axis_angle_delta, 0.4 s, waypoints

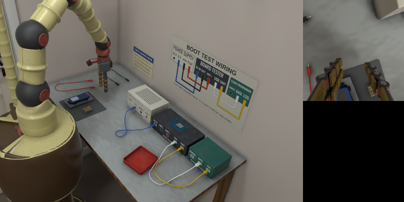R 446 309 106, 1 -1 -100, -10 -99 1, 50. Base. Camera -38 -1039 1065, 42 69 -59, 88 -47 8

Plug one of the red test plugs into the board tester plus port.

position: -3.8 15.5 -2.2; rotation: 0.28 0.05 -0.96 3.7
base: 0.0 0.0 0.0
